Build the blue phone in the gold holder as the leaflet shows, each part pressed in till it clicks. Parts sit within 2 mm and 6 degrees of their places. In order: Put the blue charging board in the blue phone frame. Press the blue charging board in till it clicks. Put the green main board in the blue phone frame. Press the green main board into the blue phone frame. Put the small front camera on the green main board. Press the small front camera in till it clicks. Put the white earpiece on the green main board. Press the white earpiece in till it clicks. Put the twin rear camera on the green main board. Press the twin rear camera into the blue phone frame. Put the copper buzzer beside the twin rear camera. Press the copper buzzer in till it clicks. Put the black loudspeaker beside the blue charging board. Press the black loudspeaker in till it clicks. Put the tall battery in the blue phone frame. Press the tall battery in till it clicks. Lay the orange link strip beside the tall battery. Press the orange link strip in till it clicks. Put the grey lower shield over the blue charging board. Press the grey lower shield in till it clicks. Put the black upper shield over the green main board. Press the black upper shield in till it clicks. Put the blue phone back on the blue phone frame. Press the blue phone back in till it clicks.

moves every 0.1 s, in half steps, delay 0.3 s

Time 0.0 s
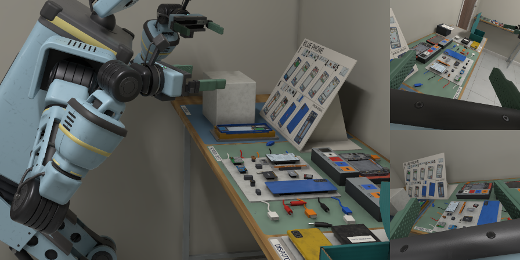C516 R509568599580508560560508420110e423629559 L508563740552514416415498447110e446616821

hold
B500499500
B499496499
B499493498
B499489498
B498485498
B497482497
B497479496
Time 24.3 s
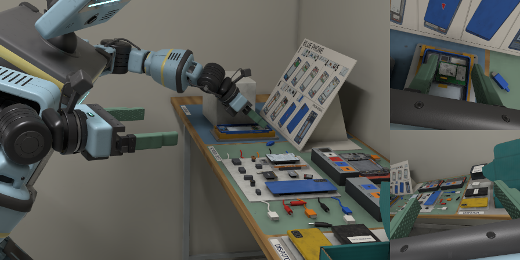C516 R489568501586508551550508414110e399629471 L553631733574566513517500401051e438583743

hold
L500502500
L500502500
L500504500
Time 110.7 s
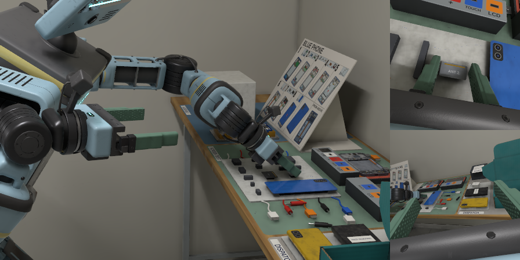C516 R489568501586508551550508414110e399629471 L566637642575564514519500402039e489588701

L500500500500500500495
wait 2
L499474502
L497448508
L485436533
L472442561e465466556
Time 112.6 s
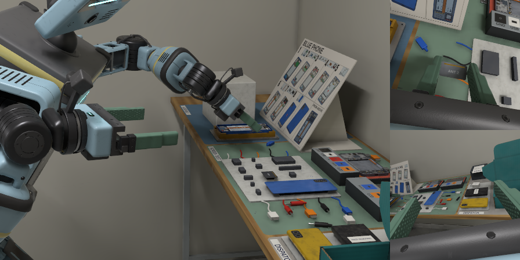C516 R489568501586507551550508414110e399628471 L544622692575564514518500402039e449579739

L456502596
L457506594
L460516586
L467528572
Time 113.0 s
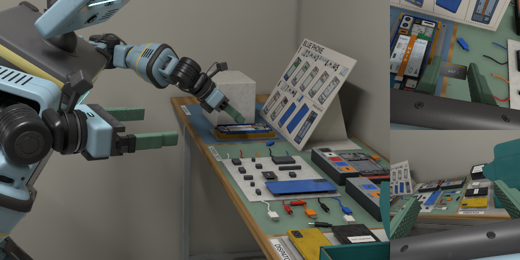C516 R489568501586507551550508414110e399629471 L534622713575564515519500402039e428580746

L479538543
L492538516
L498524503
hold
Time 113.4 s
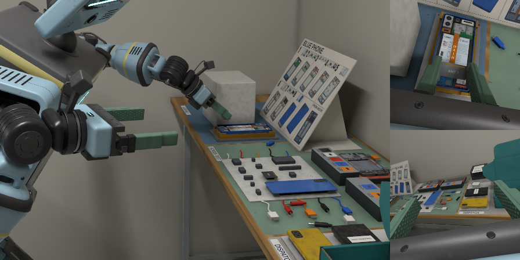C516 R489568501586507551550508414110e399629471 L526626732575564515519500402039e411579747

hold
L501504498500502500500
L501506498
L499506497
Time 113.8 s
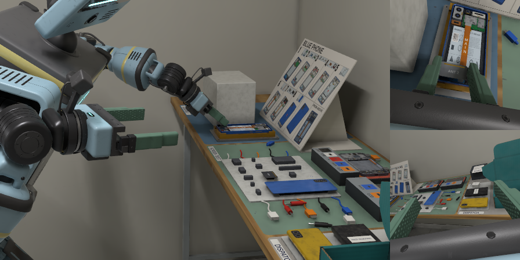C516 R489568501586508551550508414110e399628471 L524631734575564515519500402039e411579747

Re500498500 L499506497e500508500
hold
L502502501500500500510
L500502500500500500506
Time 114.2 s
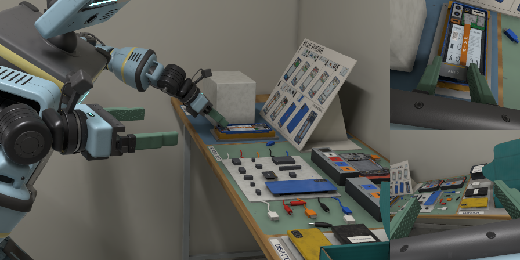C516 R489568501586508551550508414110e399628471 L524632734575564514518500402039e411579747

hold
hold
hold
L500496500
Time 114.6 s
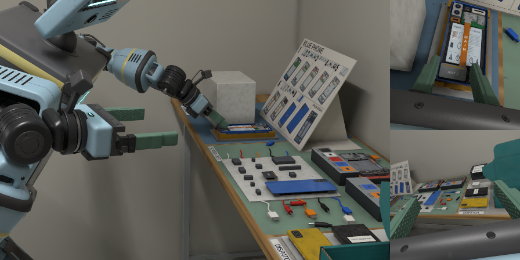C516 R489568501586508551550508414110e399628471 L525633734575564514518501402045e411580747

L500494500
L500494500
L500494500
hold
hold
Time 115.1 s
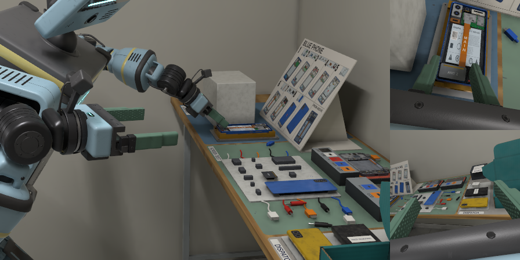C516 R489568501586508551550508414110e399628471 L524632734575564514519500402045e411580747

hold
L500502500500500500467
hold
L499502502
L499502502
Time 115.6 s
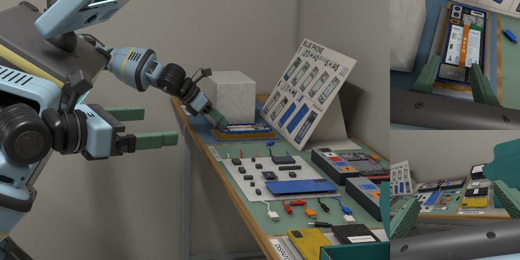C516 R489568501586508551550508414110e399628471 L524631734575564514518500402045e410580747

L499504502498500499500
L500504500
L500506500
L500508500
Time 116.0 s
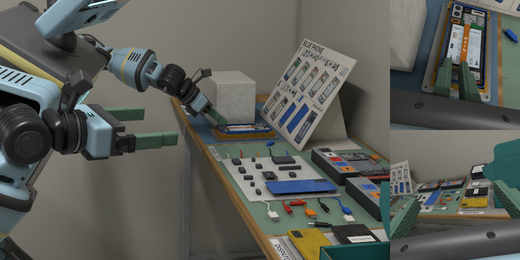C516 R489568501586508551550508414110e399628471 L524632734575564514518500402012e410580747

L499512502
L499516502
L496522502
L496528502
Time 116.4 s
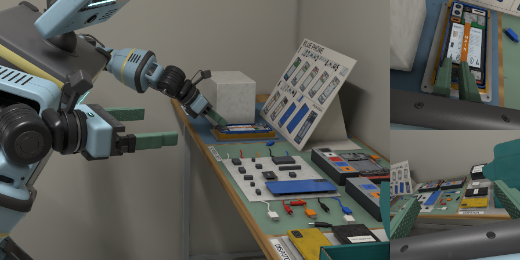C516 R489568501586508551550508414110e399628471 L524633734576564514518500402012e410580747

L497532505
L497534505
hold
hold
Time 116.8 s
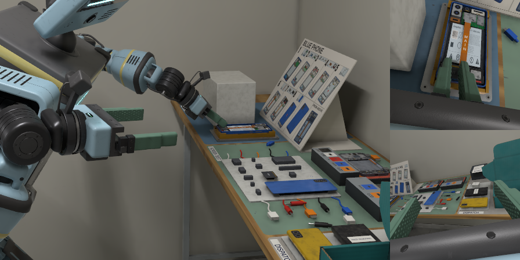C516 R489568501586507551550508414110e399628471 L524633734577562514518500402012e410580747

hold
L499518502
L497500501
L500490500
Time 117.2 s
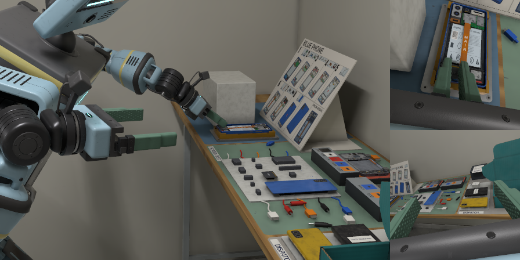C516 R489568501586507551550508414110e399628471 L524633734578561514518500402012e410580747

L502480497
L503464488
L507452476
L515460448
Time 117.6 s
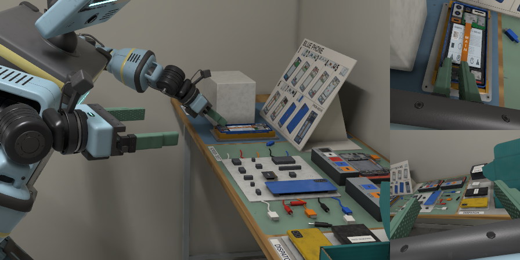C516 R489568501586508551550508414110e399628471 L524632734576564514518500402012e410580747

L525476418499500502540
L530488404500500500540
L530496404500500500540
L530498404500500500527
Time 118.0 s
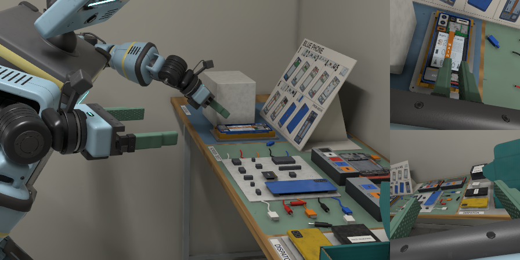C516 R489568501586507551550508414110e399628471 L526623725576564514518500402012e412580747

L529500402
L529502402e596498477
L529500402e600492468
L530498404
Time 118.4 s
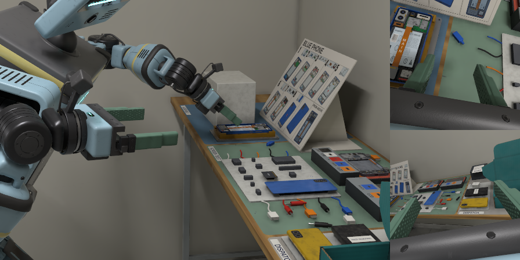C516 R489568501586508551550508414110e399628471 L533622704575564514518500402059e429580745

L528502403499500502500
L528502403
L528500403e591500438
L528500403e586496435
